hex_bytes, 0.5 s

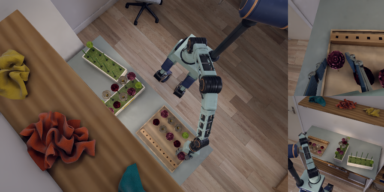R 279 1209 -223, -22 87 -44, -89 0 45, 68. Base. Camera 1260, 0 98 18, 100 0 0

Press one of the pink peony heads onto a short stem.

80280183E800800800AA1800800800
